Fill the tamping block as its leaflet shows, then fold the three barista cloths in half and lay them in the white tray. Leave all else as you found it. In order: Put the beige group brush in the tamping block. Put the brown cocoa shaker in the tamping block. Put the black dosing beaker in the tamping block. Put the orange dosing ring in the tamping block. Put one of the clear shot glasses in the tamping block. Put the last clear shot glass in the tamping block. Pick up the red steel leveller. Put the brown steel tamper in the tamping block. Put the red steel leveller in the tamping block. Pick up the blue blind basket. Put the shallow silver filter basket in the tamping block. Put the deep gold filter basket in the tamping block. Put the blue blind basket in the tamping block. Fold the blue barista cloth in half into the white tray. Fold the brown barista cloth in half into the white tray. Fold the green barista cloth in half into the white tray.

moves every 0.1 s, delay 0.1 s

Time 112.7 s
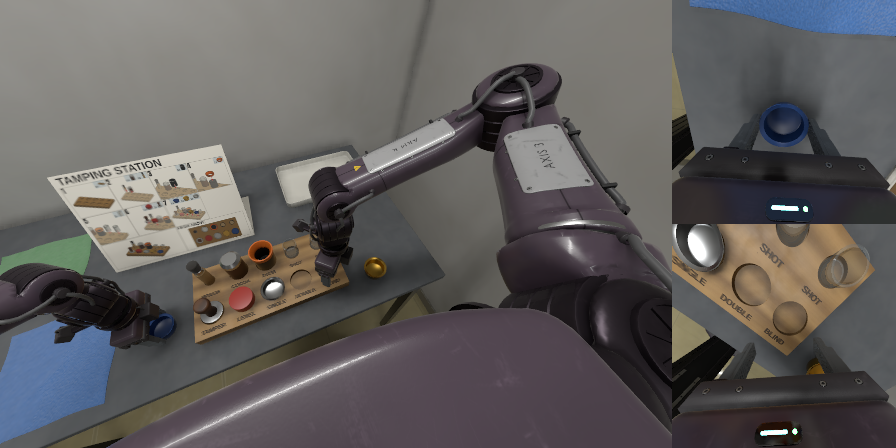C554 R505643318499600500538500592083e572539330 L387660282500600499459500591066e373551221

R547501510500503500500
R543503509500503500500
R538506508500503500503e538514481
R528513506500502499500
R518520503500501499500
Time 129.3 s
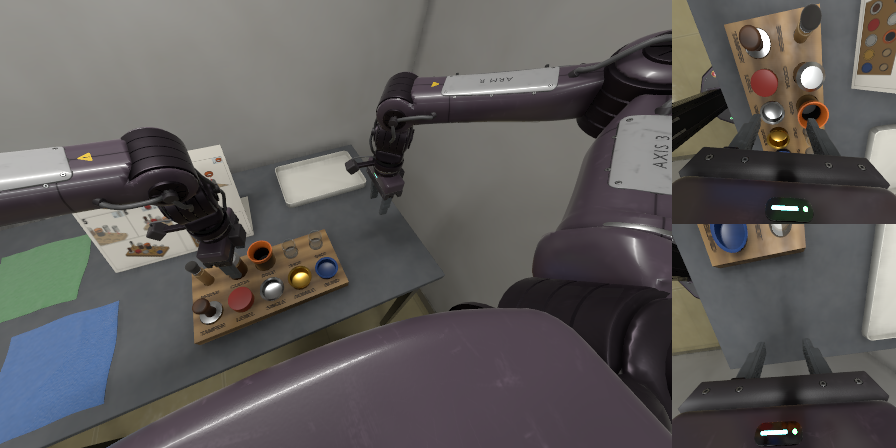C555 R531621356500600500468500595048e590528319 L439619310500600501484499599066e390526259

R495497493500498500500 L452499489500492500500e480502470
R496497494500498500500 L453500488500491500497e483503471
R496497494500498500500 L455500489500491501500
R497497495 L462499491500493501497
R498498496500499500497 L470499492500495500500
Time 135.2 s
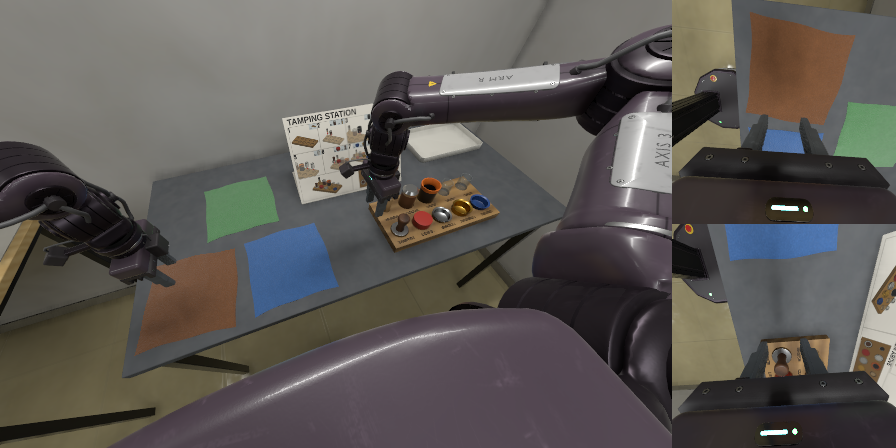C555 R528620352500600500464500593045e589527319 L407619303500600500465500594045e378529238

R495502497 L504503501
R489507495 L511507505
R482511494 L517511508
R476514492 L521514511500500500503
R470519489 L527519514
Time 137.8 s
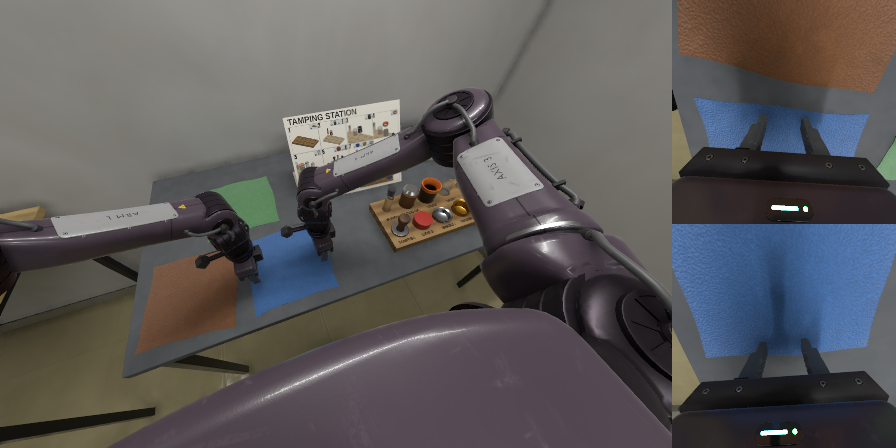C555 R490661340500600500464500593048e550549332 L440661321500600500464500593048e400550275

R500505499500499500500 L501505499
R500505499 L501504499
hold
R500502499500500501497
R500502499499500501496
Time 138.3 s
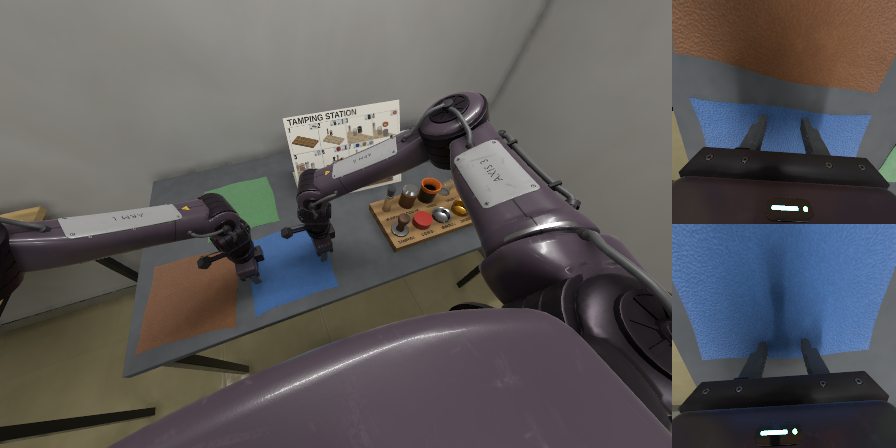C554 R489663341500600500464500593048e549550333 L440663322500600500464500593048e400551276

R500502499500500500509
R500502499500500500500
hold
hold
hold
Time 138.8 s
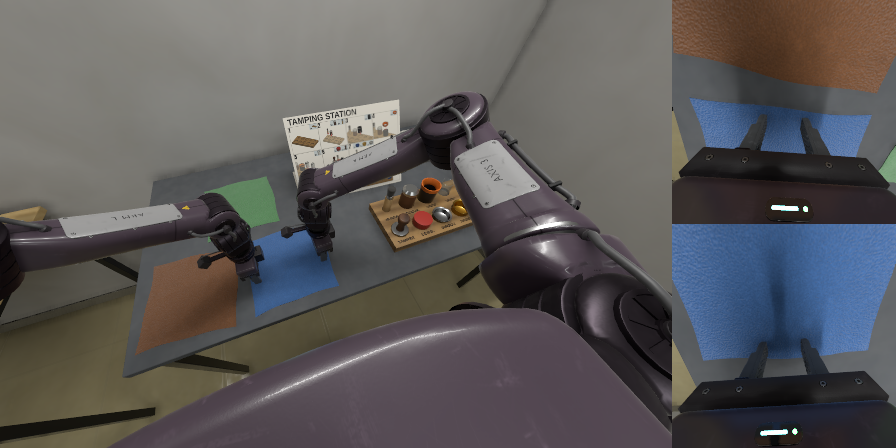C554 R489663341500600500464500593047e549550333 L440663322500600500464500593048e400551276

R501502499500500500492 L501502499500501500492
hold
hold
hold
hold
hold
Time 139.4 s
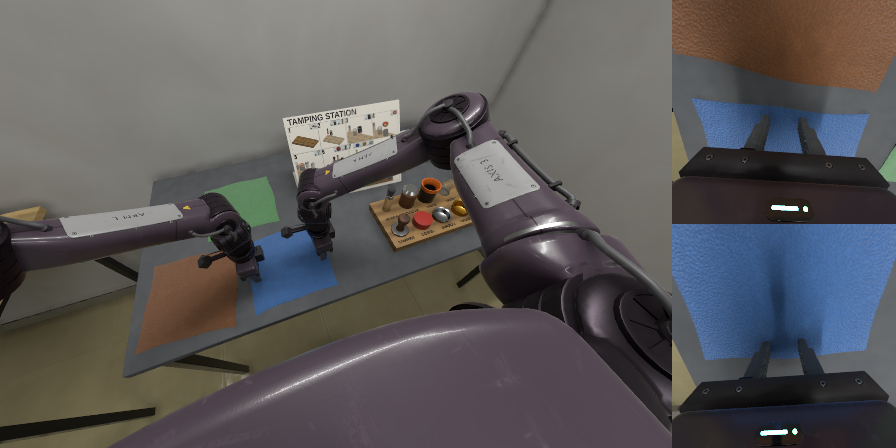C554 R489663341500600500464500593040e549550333 L440663322500600500464500593040e401551276

R501502499500500500493 L501502499500500499492
hold
hold
hold
R501502499500500500492 L500502498500500500493
hold
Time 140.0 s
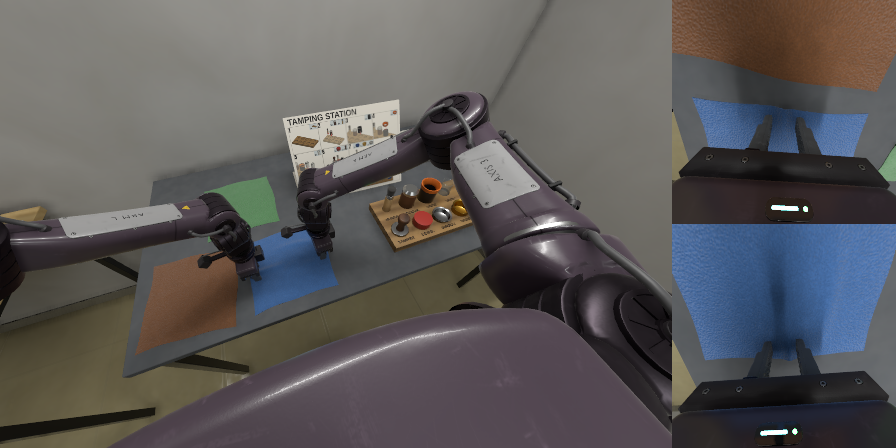C554 R489663341500600500464500593027e549550333 L440663322500600500464500593027e400551276

hold
hold
R501502499500500500493 L500502498500500500492
hold
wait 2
R501502499500500500492 L500502498500500500493
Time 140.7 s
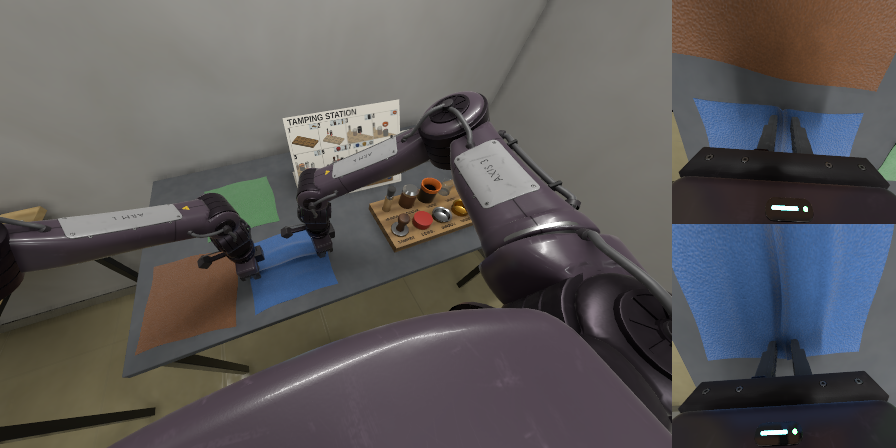C554 R489663341500600500464500593019e549550333 L440663322500600500464500593019e400551275

hold
hold
hold
R501502499500500500495 L500502498500500500495
hold
R502502498499500500497 L500502499500500500497
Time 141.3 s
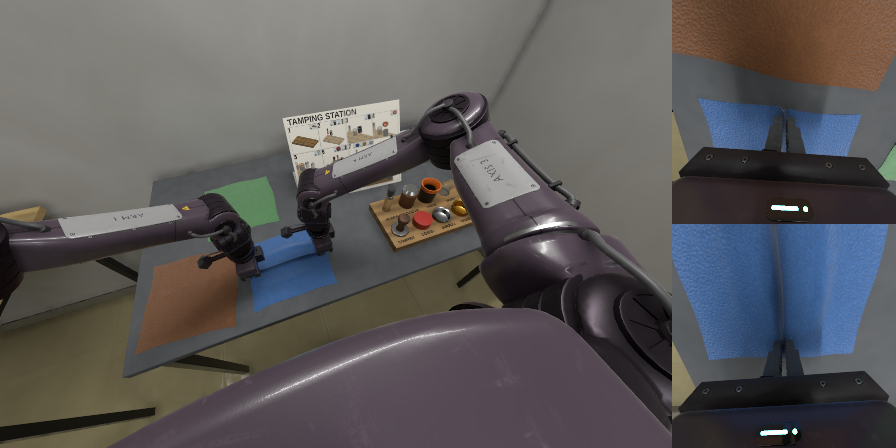C554 R489663341500600500463500593005e549550333 L440663322500600501465499594005e400551275

hold
hold
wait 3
R502498498 L500498498
R502492498 L500492498
R501485499 L500485499
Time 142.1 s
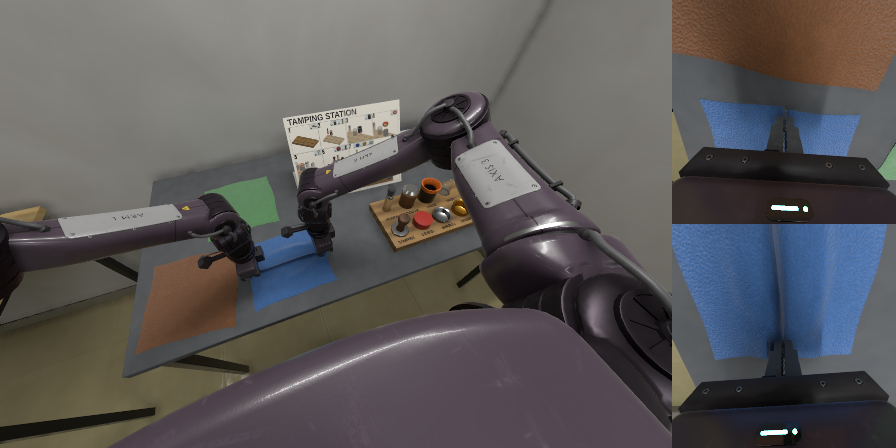C555 R489662340499600499463500593002e550549332 L441662322500600501465499594002e400550275

R501480498e502487500 L500479498
R501477499e500486499 L500477498
R501477499e502487499 L500477499e499486499
R501477499 L500477499
R501476500 L500477500499499500500
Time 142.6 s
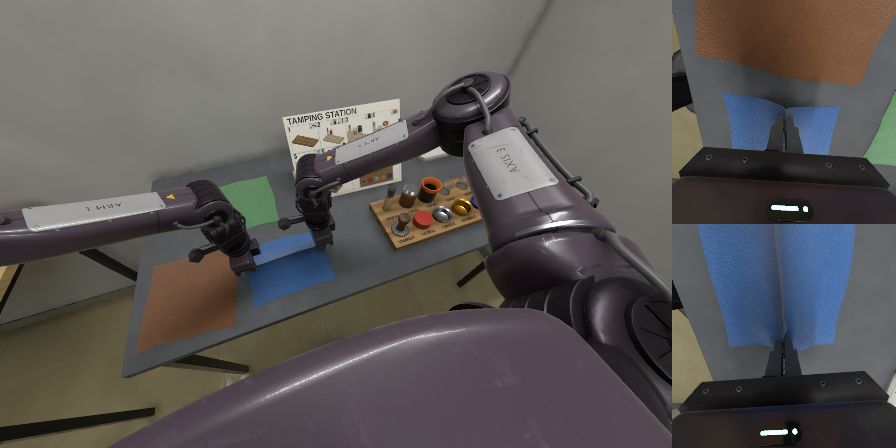C555 R489651340499600500463500593002e553541332 L441651322500600501465499594002e398543273

R501477499 L500477499
R501477499 L500476498
R500477499 L500477498
R501477499 L500477499
R501476500 L500477500
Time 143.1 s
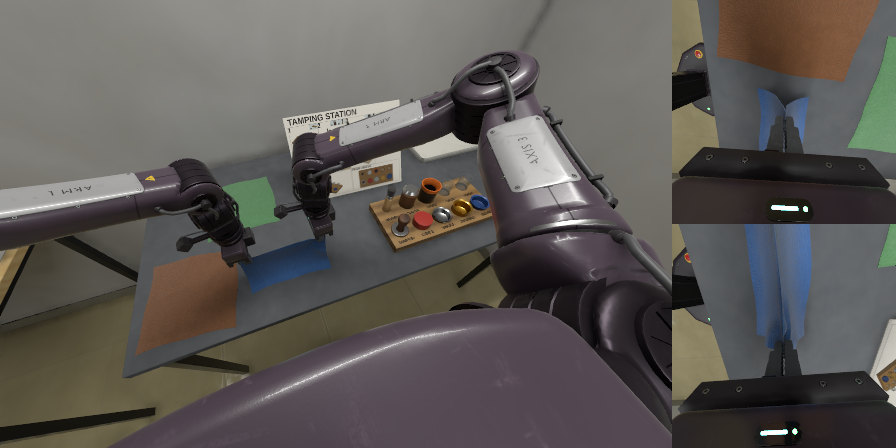C555 R489638340499600499463500593002e556535331 L441638322500600500464500593002e397536270

R500477500e499486497 L500477500
R500477501 L499477500
R500477501502500500500 L498477501502500501500
R499477503506500502500 L498477503505500502500
R498477505509500503500 L498476504508500503500
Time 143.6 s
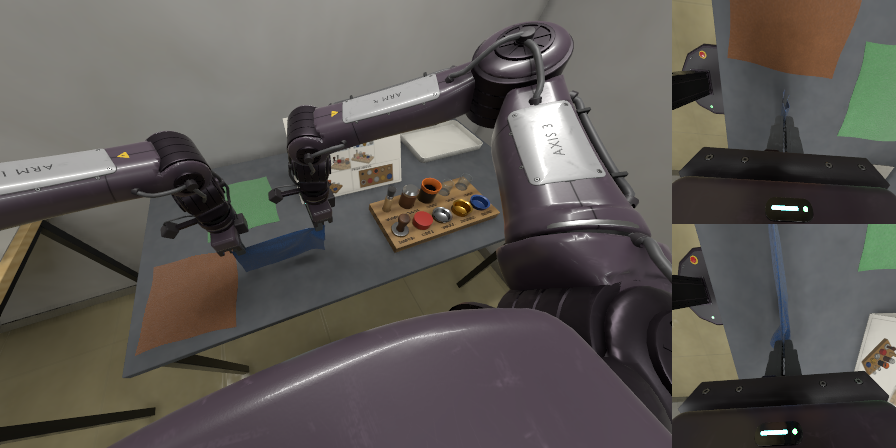C555 R489624341498600503463496593002e559528329 L440624323499600504464496593002e396530267

R498474507511500504500 L497474507511500504500
R498472508512500504500 L497472508512500505500
R497471509512501504500 L497472508512500505500e500483491
R496472509511500504500 L496472509511500505500
R497474508510500504500 L496474508510500505500e502483492
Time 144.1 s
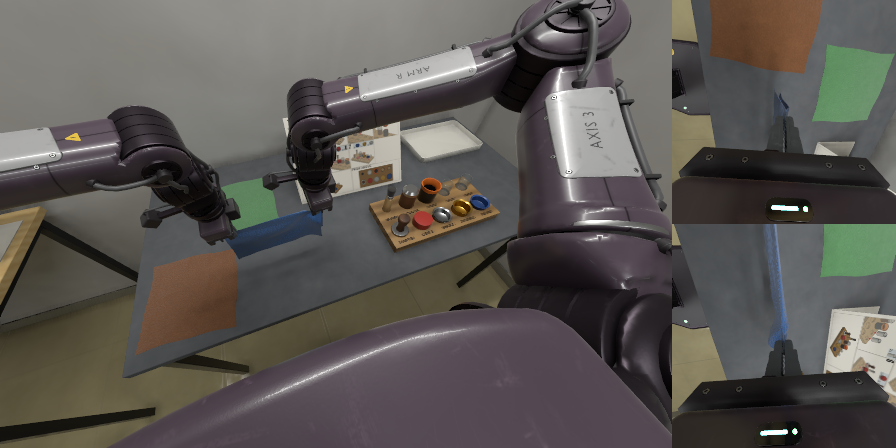C555 R487610346491597523465476590002e564521326 L438610327492597523465475590002e394522261

R498477507510500504500 L497478507509500504500e504481492
R498481506508500503500 L498481506508500503500e503486494
R499485505506500502500 L498484504507500503500e502492496
R499489503505500501500 L498489502505500502500
R499492501504500501500 L499493501503500501500
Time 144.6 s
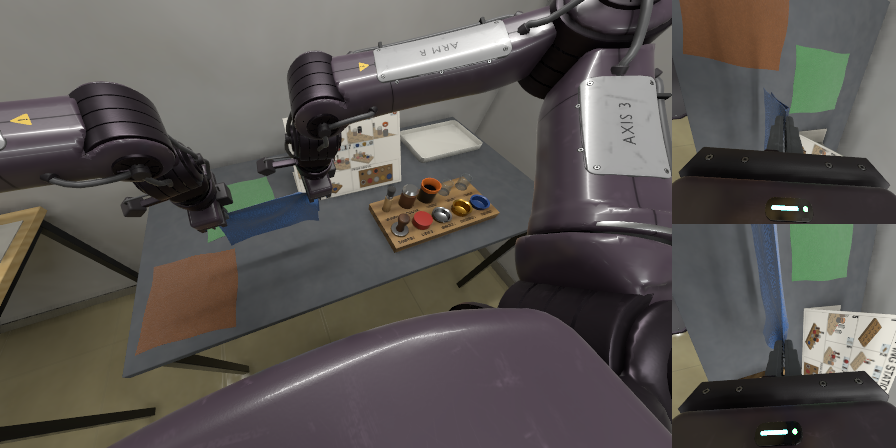C555 R485600350485592537466461586002e567517324 L437600331486591538467460585002e395515257

R500496500 L499496500
hold
hold
R501499499
hold
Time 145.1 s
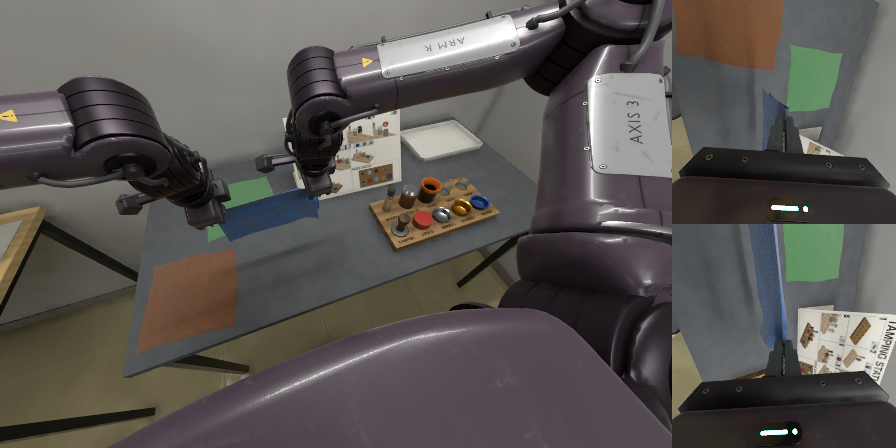C555 R485598350485591539467458585002e567517324 L437598332485591539468458585002e394514257

hold
hold
hold
hold
hold
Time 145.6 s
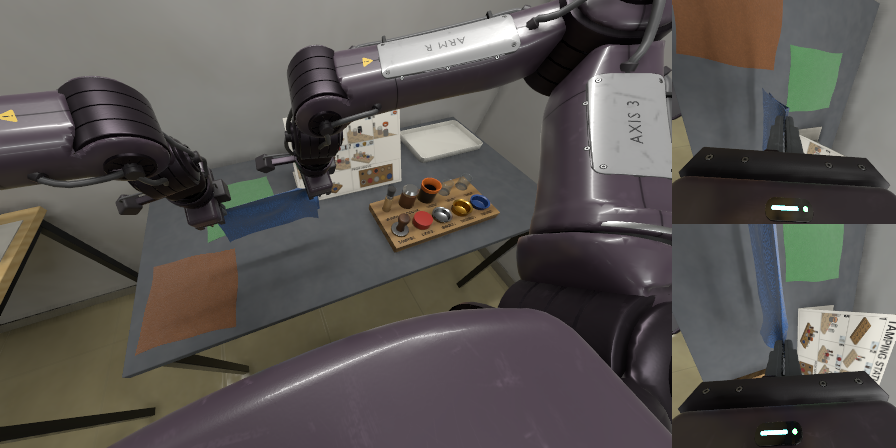C555 R485598350485591539467458585002e567517324 L437598332485591539468458585002e395514257

hold
L500499499
hold
B500499500
B501496499
B504491499
B506485498
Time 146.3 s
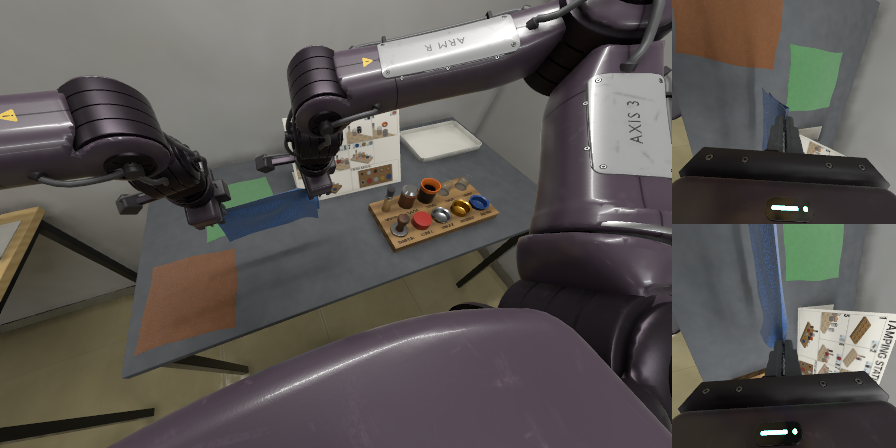C554 R485598351485591539467458584002e568517325 L437598332486591539467458585002e395514258

B508479498
B511473497
B513468496
B514463495
B516459495
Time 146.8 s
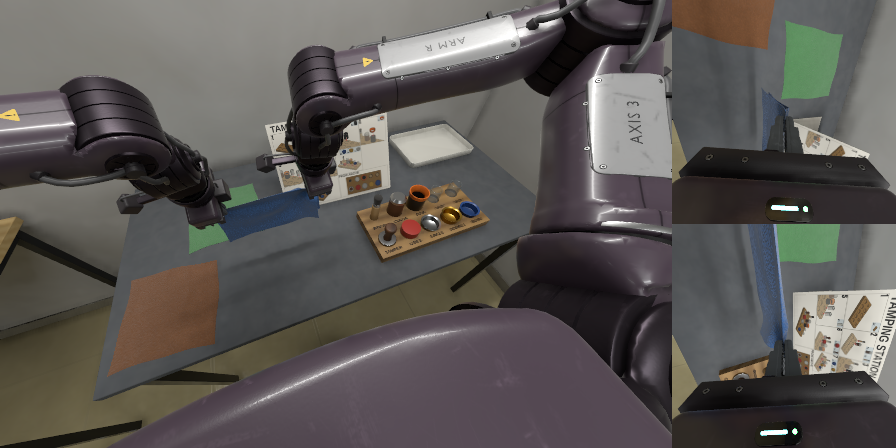C554 R485598351485591539467458585002e566517322 L437598332485591539467458585002e393514255

B517455495
B519450494
B521447494
B522444493
B522441493
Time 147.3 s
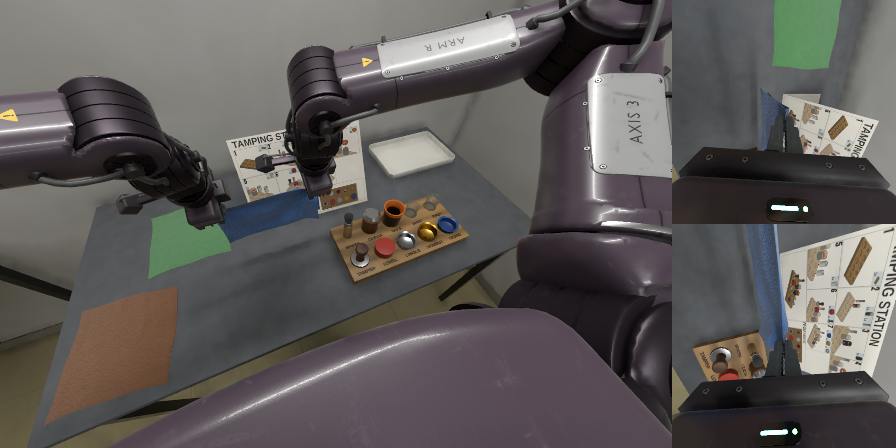C554 R485598351485591539467458585002e567517324 L437598332485591539467458585002e395514257

B523438493
B525436492
B525435492
B525435492
B525435492
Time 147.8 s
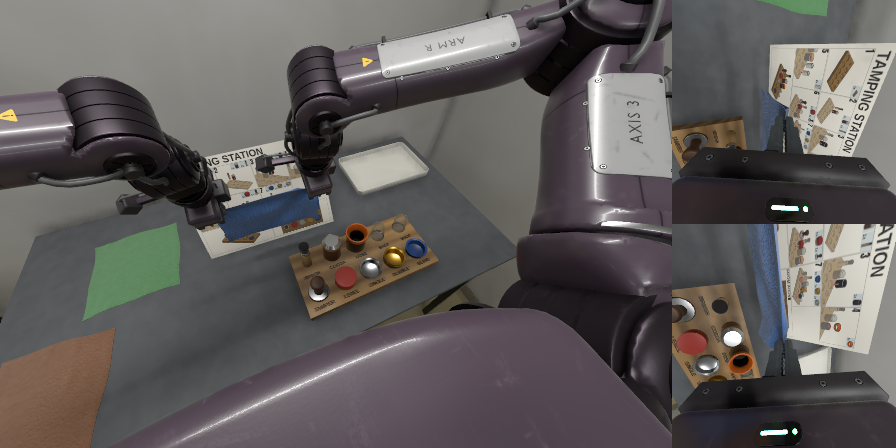C555 R485598350484591539467458585002e564517321 L436598332485591539467458585002e391514254

B525435492
B525435492
B525436493
B524439493
B522441493
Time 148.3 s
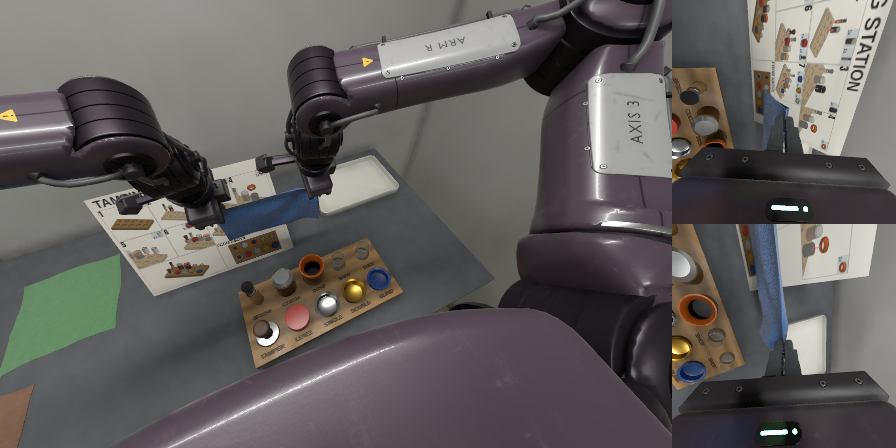C555 R485598350484591539467458585002e567517323 L436598332485591539468458585002e394514257

B521443493
B521447494
B519451494
B517454494
B516458495
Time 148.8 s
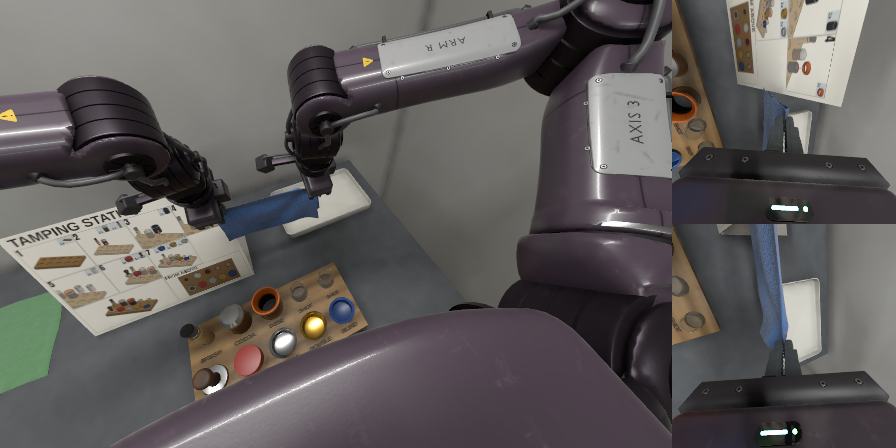C555 R485598350484591539467458585002e567517323 L436598332485591539467458585002e394514256

B515464496
B513469496
B510473497
B508479498
B506485498
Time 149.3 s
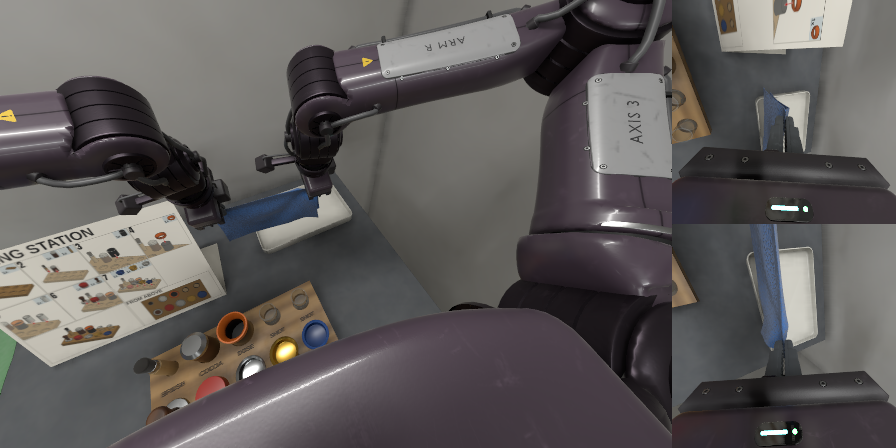C555 R485598350484591539467458585002e566517323 L436598331485591539467458585002e394514256

B504491498
B501496499
hold
hold
hold
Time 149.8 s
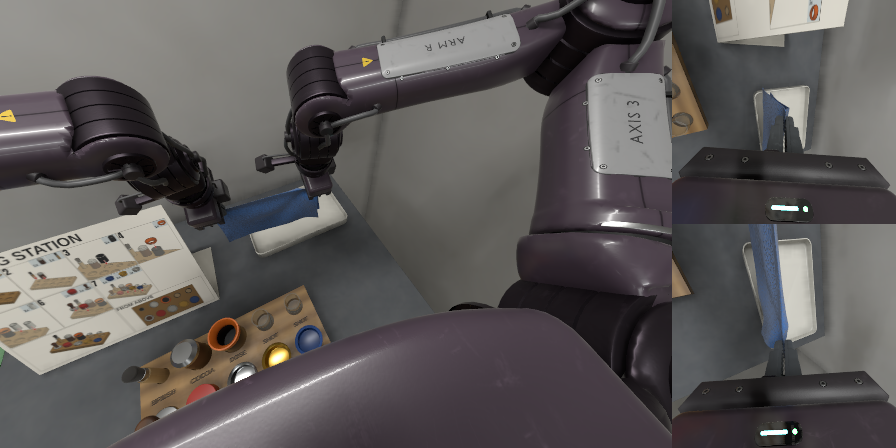C554 R485598350485591539467458585002e567517324 L437598332485591539467458585002e395514257

R501500500
hold
hold
hold
hold
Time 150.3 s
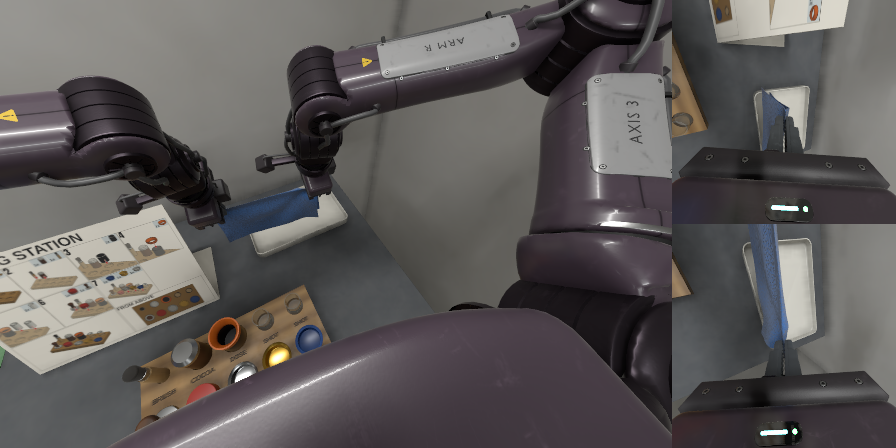C555 R485598350485591539467458585002e567517324 L437598332485591539467458585002e395514257

hold
hold
hold
hold
hold
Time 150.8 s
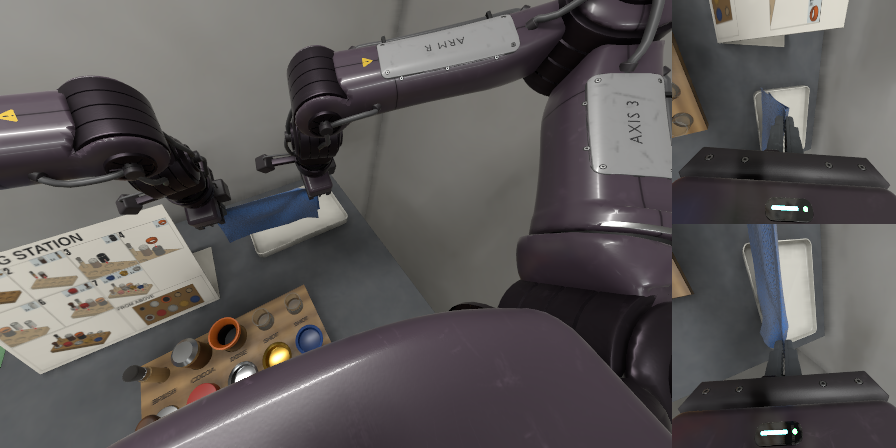C555 R485598350485591539467458585002e567517324 L437598332485591539467458585002e395514257

hold
hold
hold
hold
hold
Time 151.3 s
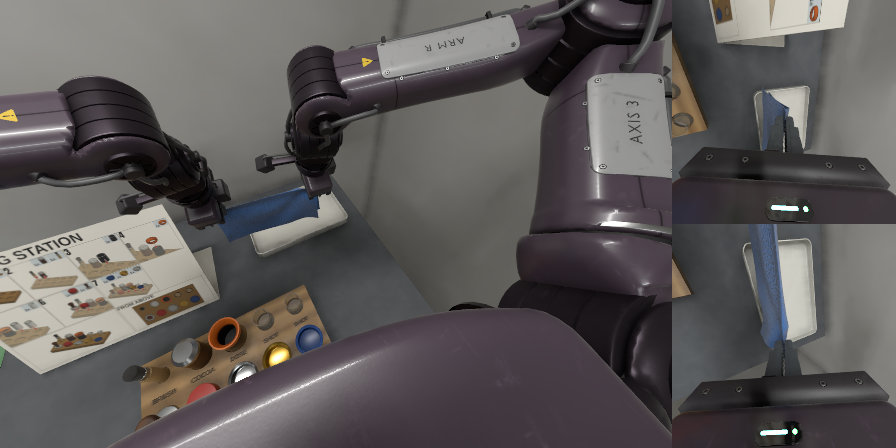C555 R485598350485591539467458585002e567517324 L437598332485591539467458585002e395514257

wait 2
R500501504 L500501504
R499504510501499500500 L499504509501499500500
R498506516 L499506514
R498507521501499501500 L499507518501499501500
R498509526501499501500 L498509523501498501500
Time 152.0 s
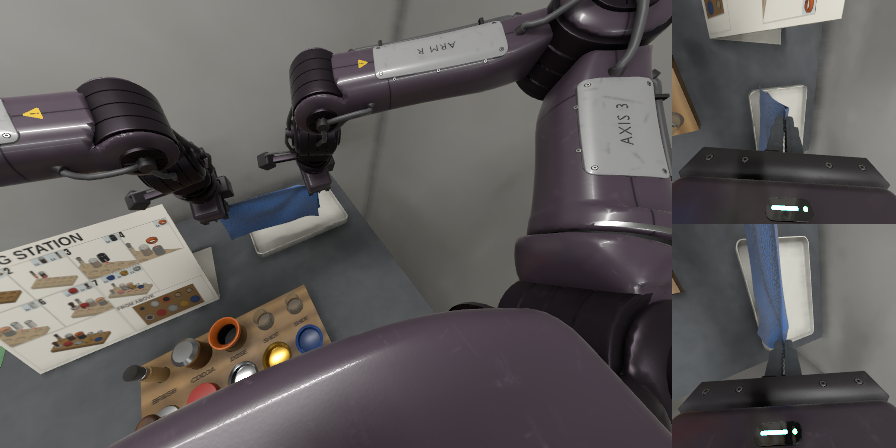C555 R484601358484591539466457584002e567519325 L436601338484590540466457584002e397516261

R498511529502498501500 L498510526502498501500
R497510531502498501500 L498510527
R496510531502498501500e492507504 L498511527502498501500
R496511531502498501500 L497511528502498501500
R496511531502498501500 L497510528502498501500
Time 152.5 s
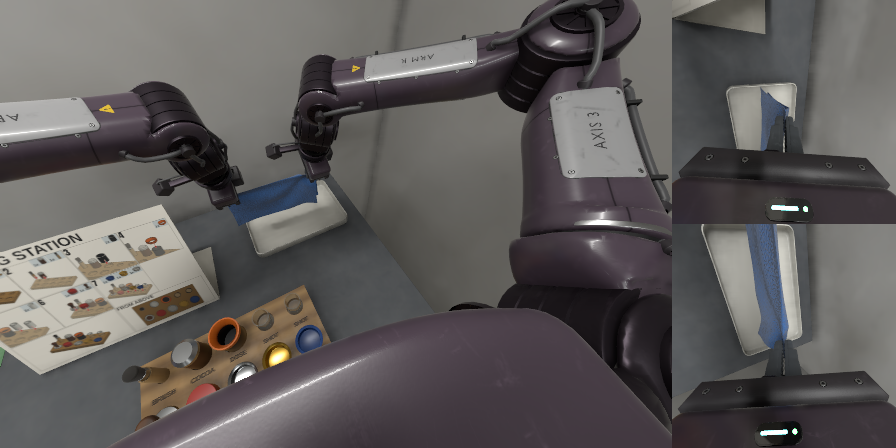C555 R482608375481589541463455581002e564524327 L434607354482589541464455582002e404521270

R496510531502498501500 L497511528502498501500
R496511531502498501500 L497511528502498501500
R496511531502498501500 L497510528503498501500
R496510531503498501500 L497511527
R496511530e482509503 L497512526502499501500
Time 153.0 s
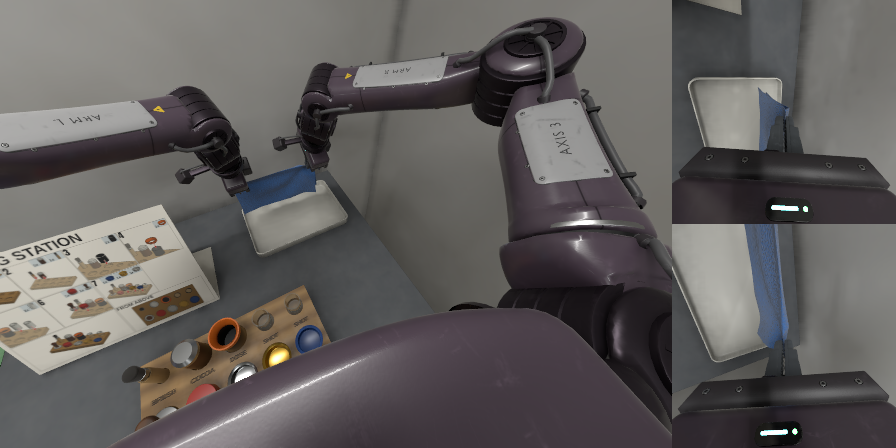C555 R480615395478588543460452578002e558530329 L433615372479588543462452579002e412528279

R496512527502499501500e479511504 L497512524502498501500
R496511522502498501500 L498512519502498500500
R498513516 L498513514502499500500
R498513510 L498513509
R498513506501500500500 L498513506
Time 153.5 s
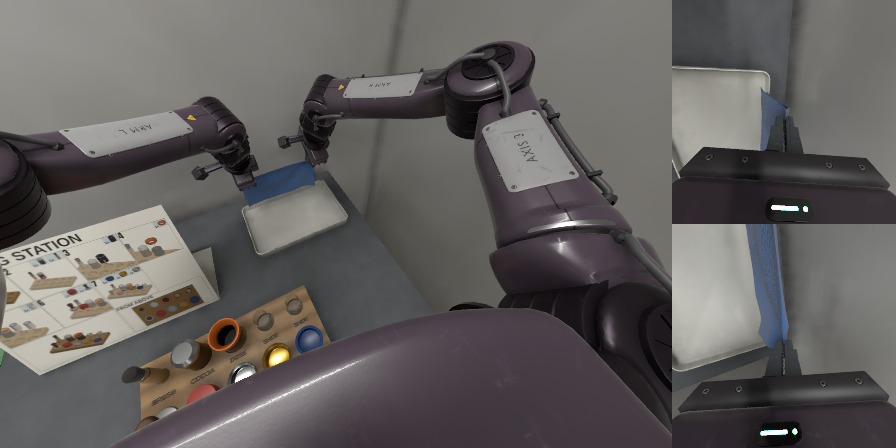C555 R478623405476587543459450577002e551536331 L432623381477587545460450577002e420535285

R499513504 L498514503
R499514502 L499514502
R499512501 L499512500
R500508500 L499508500
L500504498
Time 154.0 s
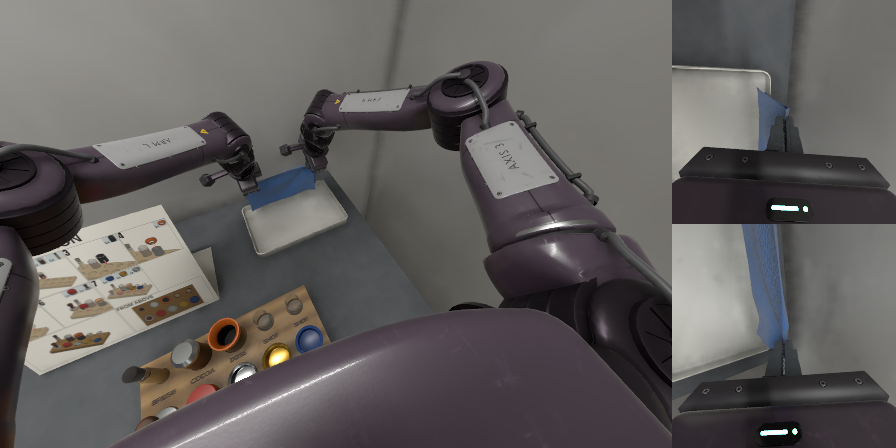C555 R477629407476587544459450577002e548541331 L431629383478587545460450577002e422540286

R501500498
hold
L499499498
hold
hold
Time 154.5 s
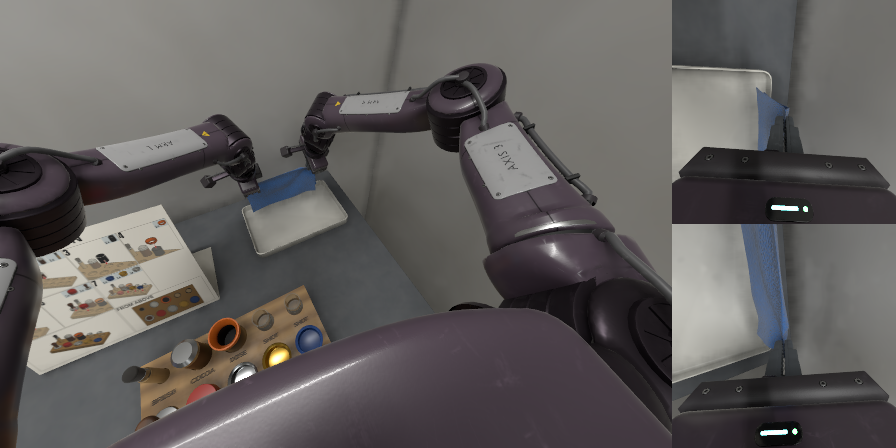C555 R478630407476587544459450577002e548541331 L431630383478586545460450577002e422540286

L499499498
L498499497
hold
L499499498500499501500
hold
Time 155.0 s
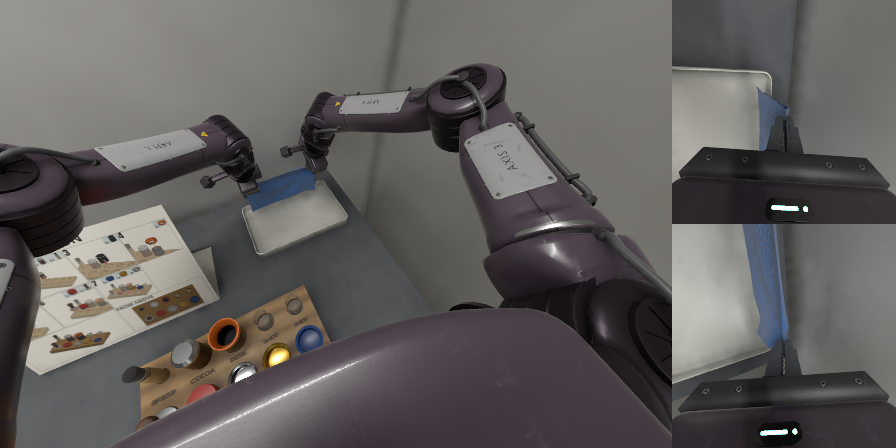C555 R478630407476587544459450577002e549541331 L431630383477586545460450577002e422540286

hold
hold
hold
hold
hold
